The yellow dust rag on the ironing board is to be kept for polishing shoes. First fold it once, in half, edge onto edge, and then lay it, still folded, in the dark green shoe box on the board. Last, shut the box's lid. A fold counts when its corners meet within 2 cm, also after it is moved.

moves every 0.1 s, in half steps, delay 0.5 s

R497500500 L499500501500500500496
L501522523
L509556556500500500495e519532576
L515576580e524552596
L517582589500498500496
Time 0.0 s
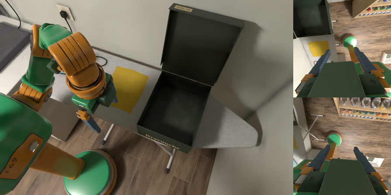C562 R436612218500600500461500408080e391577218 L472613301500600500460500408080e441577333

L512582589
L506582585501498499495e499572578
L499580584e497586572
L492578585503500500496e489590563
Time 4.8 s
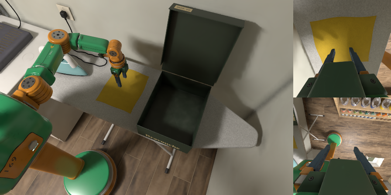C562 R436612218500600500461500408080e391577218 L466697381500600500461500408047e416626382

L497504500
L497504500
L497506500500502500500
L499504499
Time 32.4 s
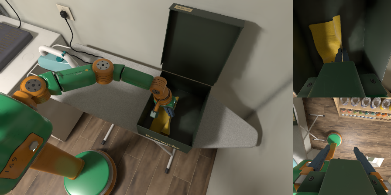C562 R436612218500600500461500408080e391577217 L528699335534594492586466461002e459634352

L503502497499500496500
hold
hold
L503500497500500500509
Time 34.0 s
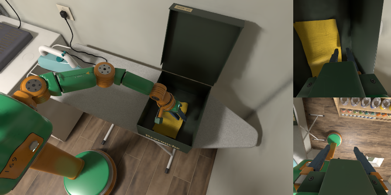C562 R436612218500600500461500408080e391577217 L536696331547588490580453463023e460633350

L434514492505500533500
L455508494503500521500
L482502497502500509500
hold
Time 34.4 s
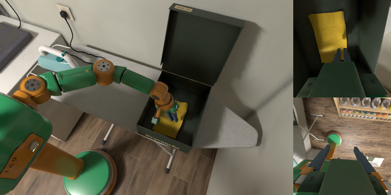C562 R436612218500600500461500408080e391577218 L525695328527596493588472461000e460631349

hold
L494500500
hold
L499508499
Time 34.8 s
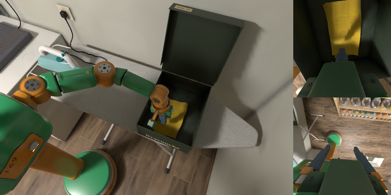C562 R436612218500600500461500408080e391577218 L516697327512599496591487461000e461631347

L503522497500500497500
L503530497
L500528497499500496500
L499520499
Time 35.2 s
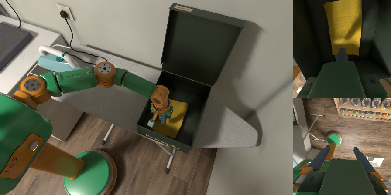C562 R436612218500600500461500408080e391577218 L516697327512599496591488461000e461631347

L497510500499500499500
hold
L496500498
L496502498
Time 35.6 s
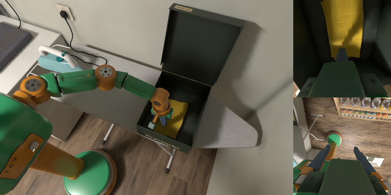C562 R436612218500600500461500408080e391577217 L518702327514599496591486461000e461634346

L497502500
L497500500
hold
hold
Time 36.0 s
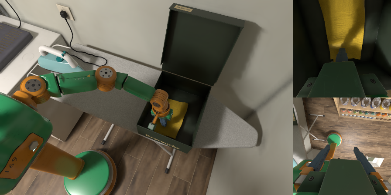C562 R436612218500600500461500408080e391577217 L518704327514599495591485461000e461634345

hold
L496500498
L497502500
L497502500
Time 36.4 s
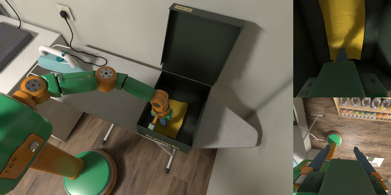C562 R436612218500600500461500408080e391577217 L518704327514599495591485461000e461635345

hold
hold
L496500498
hold
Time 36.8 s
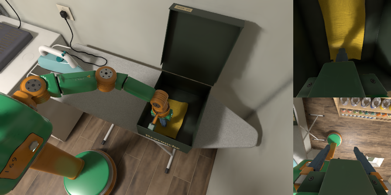C562 R436612218500600500461500408080e391577218 L518705327514599495591485461000e461635345

L497500500
L497502500
hold
hold
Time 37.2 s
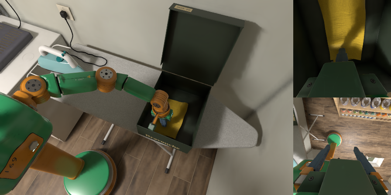C562 R436612218500600500461500408080e391577218 L518705327514599495591485461000e461635345

hold
L496500498
L496504498
L497504500
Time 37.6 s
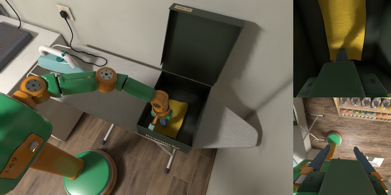C562 R436612218500600500461500408080e391577218 L518706327514599495591485461000e461635345

L497502500
L497502500
hold
L497502497500498500500
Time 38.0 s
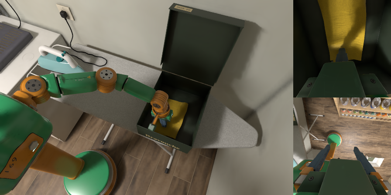C562 R436612218500600500461500408080e391577218 L518706327514599495591485461000e461635344

L498502494500494500500
L496502490499492499500
L497500487499490499500
L498502489500490500500
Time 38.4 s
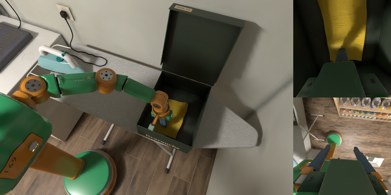C562 R436612218500600500461500408080e391577217 L518706327514599495591485461000e461636344

L498502489500490500500
L496500490500492500500
hold
hold
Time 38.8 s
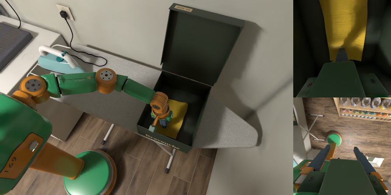C562 R436612218500600500461500408080e391577218 L518706325515599496593484466000e461636344

hold
L497484500
L496466501500502500500
L491462514501508504500
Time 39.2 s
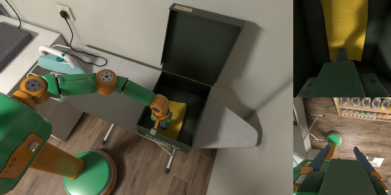C562 R436612218500600500461500408080e391577218 L518706324515599497595485471000e462636343

L486468526502514509500
L482480534501514510500
L482492537501512510500
L484506530
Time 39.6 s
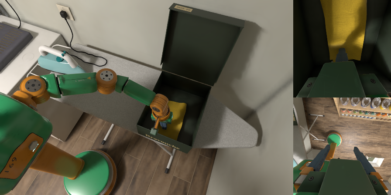C562 R436612218500600500461500408080e391577217 L518704324515599496594485471000e462635343

L487516519501502501500
L493520507
L494520500
L495516494
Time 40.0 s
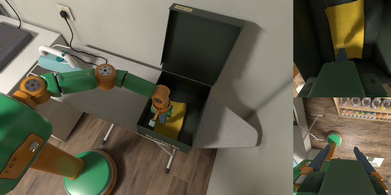C562 R436612218500600500461500408080e391577217 L516698330509600496592490463000e462632346

L495512494
L495512494
L495512494
L493506495
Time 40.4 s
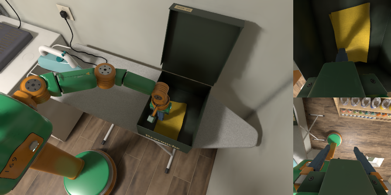C562 R436612218500600500461500408080e391577217 L514703334507600497592492460000e461634347

hold
hold
hold
hold
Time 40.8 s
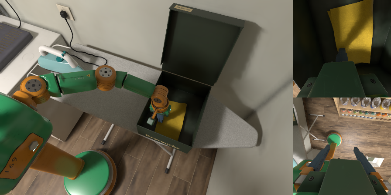C562 R436612218500600500461500408080e391577217 L514706332507600497592492460000e461635346

hold
hold
L494498500
hold
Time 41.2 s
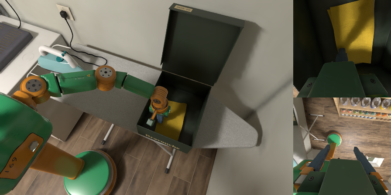C562 R436612218500600500461500408080e391577217 L513706332507600497592492460000e461635347

hold
hold
L501464501500500497500
L505430506498500494521
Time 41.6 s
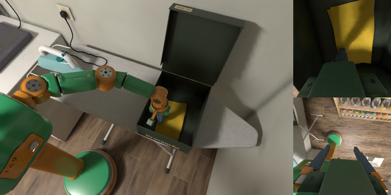C562 R436612218500600500461500408080e391577217 L513706332507600497592492460000e461635347

L508412512496502490500
L508408515495504483527
L507408517499512474500
L507416520505520469508
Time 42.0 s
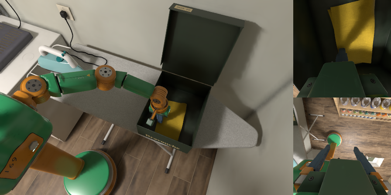C562 R436612218500600500461500408080e391577217 L514703332508600497591492460000e460634348

L503426521512532465500
L497434518521542463509
L495442518526550463500
L492446518529552464508
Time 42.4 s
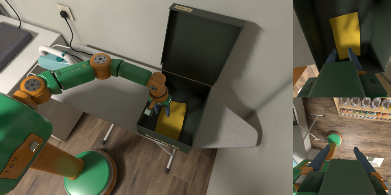C562 R436612218500600500461500408080e391577217 L516686335517598494589482459039e458629355

L489446521529552461500
L488444526528548459506
L485444540525540459500
L481440557521532457500e401492539
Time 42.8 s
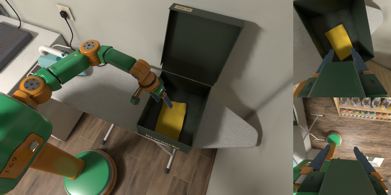C562 R436612218500600500461500408080e391577217 L516671339541591496568467434056e449624366

L474438576513520454500
L469434592507512454505
L467434599504510454500
L467432601503508452503e406518490
